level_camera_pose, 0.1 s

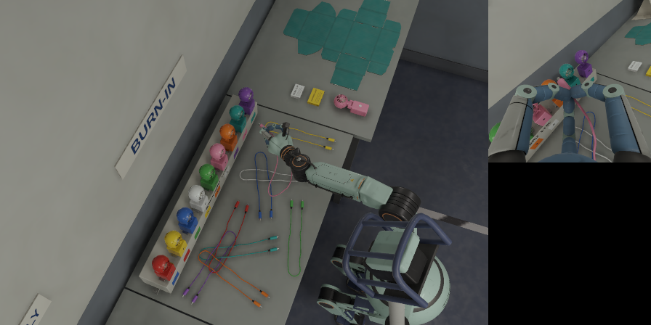R 16 1562 983, -46 31 83, 68 73 10, 1, tips 0 -6 130, 9 4 133, -9 4 133. Base. Camera 1868, -4 88 47, 100 4 0
R504891496454531583568573510001t500500500i500500500m500500500 B500500500

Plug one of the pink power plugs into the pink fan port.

R499901491451536579571570512000t500505497i487493489m513494490
